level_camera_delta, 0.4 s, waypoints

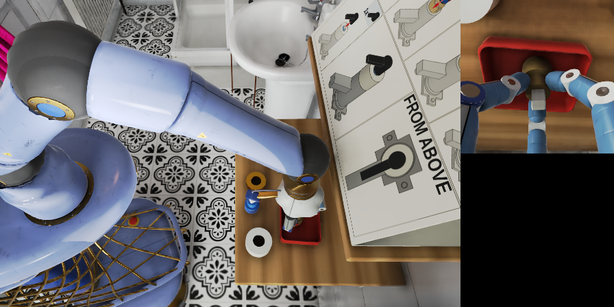R 131 637 215, 12 99 0, 50 -6 87, 18, tips 0 -16 147, 15 9 147, -15 8 146. Camera 1486, -2 86 50, 100 3 0

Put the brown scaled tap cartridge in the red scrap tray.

R500500500500500499487t500499500i500500500m500500500
